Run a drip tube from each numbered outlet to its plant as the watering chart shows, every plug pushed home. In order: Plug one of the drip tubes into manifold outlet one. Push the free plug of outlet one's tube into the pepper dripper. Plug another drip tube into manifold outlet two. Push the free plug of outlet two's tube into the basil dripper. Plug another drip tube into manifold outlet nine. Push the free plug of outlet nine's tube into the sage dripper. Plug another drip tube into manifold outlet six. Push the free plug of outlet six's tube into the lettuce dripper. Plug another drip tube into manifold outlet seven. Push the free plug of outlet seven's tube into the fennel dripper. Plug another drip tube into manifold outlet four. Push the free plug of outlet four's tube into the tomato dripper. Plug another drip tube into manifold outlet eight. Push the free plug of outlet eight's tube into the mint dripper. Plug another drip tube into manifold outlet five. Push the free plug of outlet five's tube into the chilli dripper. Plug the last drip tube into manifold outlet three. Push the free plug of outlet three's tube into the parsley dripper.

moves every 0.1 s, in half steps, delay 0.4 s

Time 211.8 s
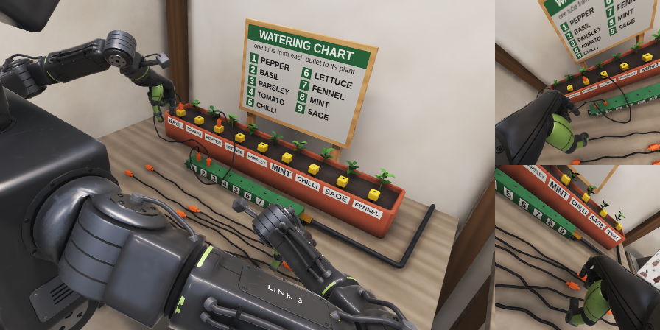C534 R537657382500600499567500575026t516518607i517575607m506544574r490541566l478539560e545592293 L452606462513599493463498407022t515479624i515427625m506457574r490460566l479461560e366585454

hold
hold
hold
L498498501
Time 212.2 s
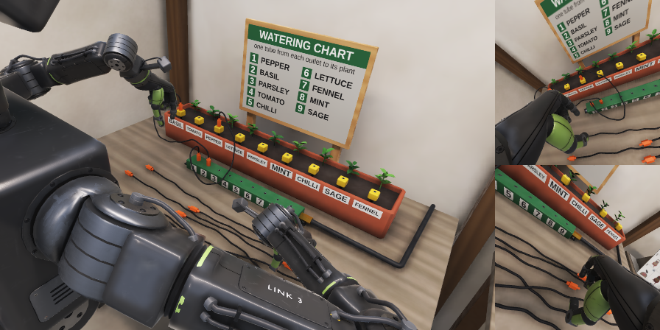C534 R537657382500600499567500575026t516518607i517575607m506544574r490541566l478539560e545592293 L453606460513599493463498407022t515479624i515427625m506457574r490460566l479461560e367585454

L497500503
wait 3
Le508512499
Le516536496
Le523552493
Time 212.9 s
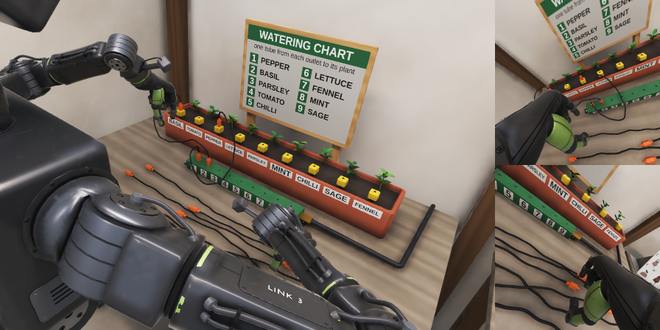C534 R537657382500600499567500575026t516518607i517575607m506544574r490541566l478539560e545592293 L453607460513599492463498407022t515479624i515427625m506457574r490460566l479461560e366585454

Le529556491
Le534556489
L499498496e535556486
Le538556483
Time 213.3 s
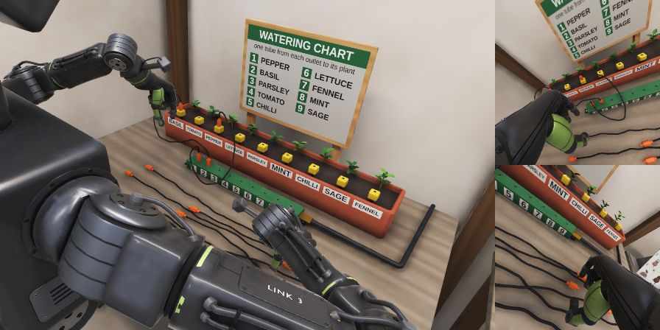C534 R537657382500600499567500575026t516518607i517575607m506544574r490541566l478539560e545591293 L453606460513599493463498407022t515479624i515427625m506457574r490460566l479461560e369592453

Le538550481
hold
hold
hold
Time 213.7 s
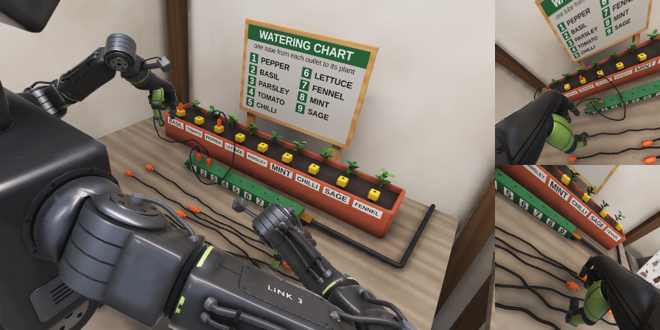C534 R537657382500600499567500575026t516518607i517575607m506544574r490541566l478539560e545592293 L453606460513599492463498407022t515479624i515427625m506457574r490460566l479461560e377604450

R506508500500498500500t500502500i500498500
R514520503500494500500t500505500i500495501
R519530505500492500500
R521532505500490500500i501495500
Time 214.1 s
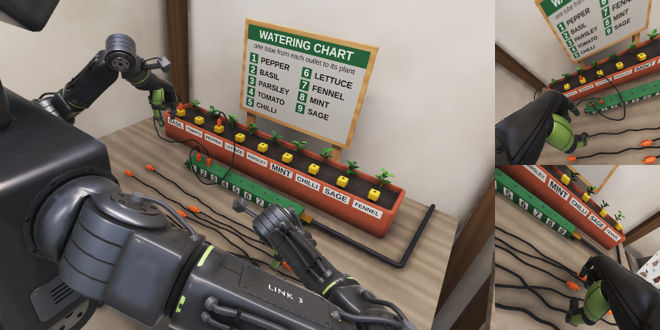C534 R537657382500600499567500575026t516518607i517575607m506544574r490541566l478539560e545592293 L453607460513599493463498407022t515479624i515427625m506457574r490460566l479461560e379607449

R516530502500488500500i501495500
R507526502500488500500i501495500
R500520500500492500500t501503500i500495500
R497514499499494498500t501504500i500495500
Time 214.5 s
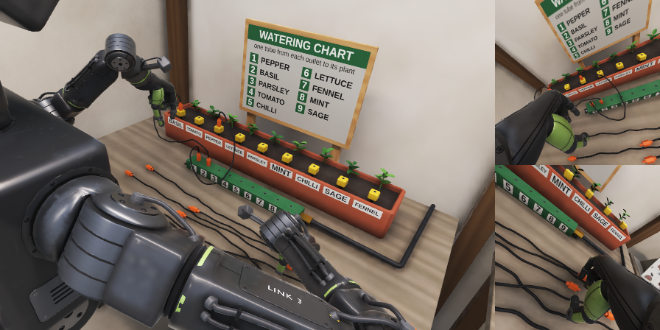C534 R541663383500600499562501578019t516523607i517570608m506544574r490541566l478539560e545593293 L453607460513599493463498407022t515479624i515427625m506457574r490460566l479461560e379607449

R499512496t501504500i500495500
Rt501504500
R500508494t500504500i500495500
Ri500495500
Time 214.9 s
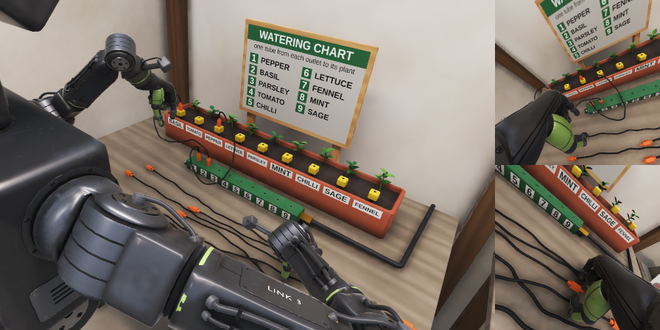C534 R542667384501600499556500583014t517525607i518565608m506544574r490541566l478539560e545594293 L452607460513599493463498407022t515479624i515427625m506457574r490460566l479461560e379607449

Rt500504499
Rt500504500i500496501
Rt500499500i500499500
Rt500503498i501496498m500500499r500500499l500500499
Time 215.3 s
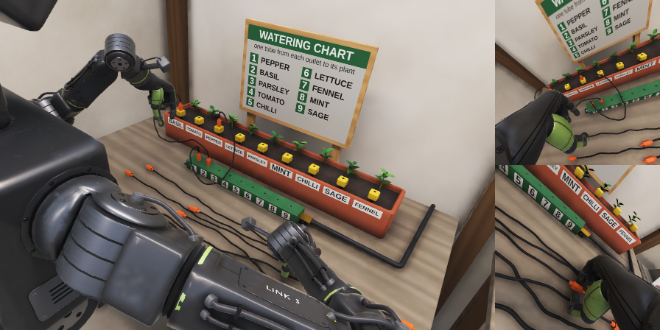C534 R542668384501600499556500583007t517530607i518559607m506544574r490541566l478539560e545594293 L452607460513599493463498407022t515479624i515427625m506457574r490460566l479461560e379607449

Rt500507497i501493496m500500497r500500497l501500497
Rt501509497i502492496
Rm500500497r500500497
Rt500506497i501493497m500500497r500500497l501500498
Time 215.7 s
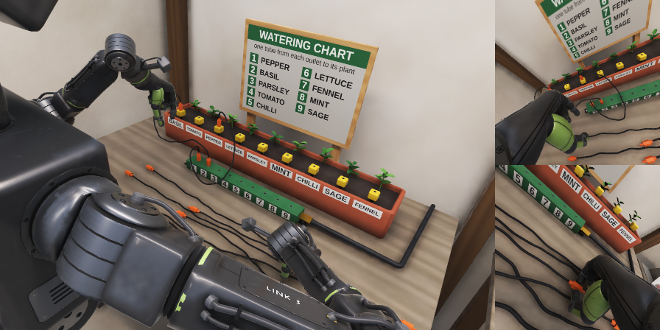C534 R542668384501600499556501583005t518531606i518558608m506544574r490541566l478539560e545594293 L452607460513599493463498407022t515479624i515427625m506457574r490460566l479461560e379607449

Rt500503499i500495499m500500497l500500498
R499504496500500500500m500500497r500500497l500500498
hold
hold
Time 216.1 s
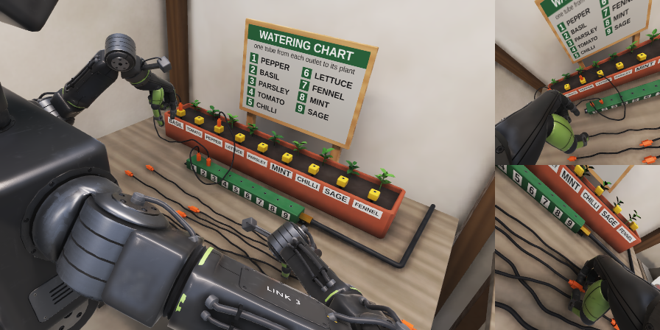C534 R542668384501600499556501583002t518533606i519557607m506544571r490541563l479539557e545594293 L453607460513599493463498407022t515479624i515427625m506457574r490460566l479461560e379607449

Rt500504498i501494497r499501499l500501499
hold
R499504498t500505498i501492497m500500498l500501499
Rt500503498i501494498m500500499
L499498498499502498500
R499496496 L507498495502508495500
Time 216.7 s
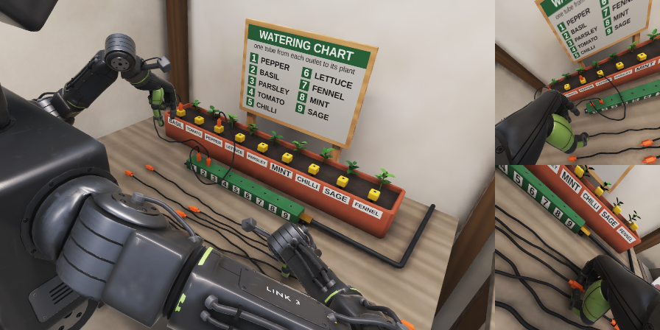C534 R542668384501600499556500583002t518533606i518557608m506544567r490541559l478541554e545594293 L452607460513599493463498407022t515479624i515427625m506457574r490460566l479461560e379607449

R499486498501500502500 L512496491505514490500e475492503
R494468502500496506500m500500501r500500501l501500501 L518496486507522484500e458490503
R487446510502490510500 L521494483509528479500e464502495
R479426517504484516500t500504498i501493497 L521494483508530477500
R471414524505478524500t500505497i501493496m500500499r500501499l500500499 L523496482508530477500
R462414534506474526500 L523498482508530477500
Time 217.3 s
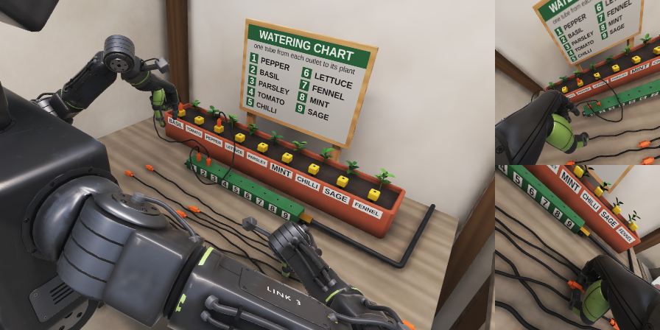C534 R542667384499600499555501583002t518534606i519557609m506544566r490541559l478541554e545592292 L455606459518598494456502410022t515479624i515427625m506457574r490460566l479461560e375606449

R454422542506474528500t500506497i502492496m500501498r500501498l500500498 L524496484510530477500
R444434550505474528500 L526496484510530477500
R438442554505474528500t500507496i502491495m500501498r500501498l500501498 L526496484508530477500
R432446557506474528500e510502558 L525496486508528477500
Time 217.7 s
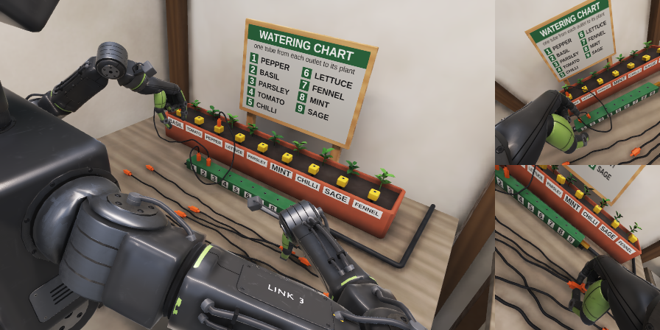C534 R537651388485599501543505590002t518534606i518557609m506544567r490542560l479541554e546587292 L461606455532595495438516423022t515479624i515427625m506457574r490460566l479461560e369610446

R433446558506474528500 L525496486508528477500
R433446558506474528500 L524496484509530479500
R431448559506474528500m500500499r500500499 L526496484511530479500
R431450559506474528500 L526498484508530477500
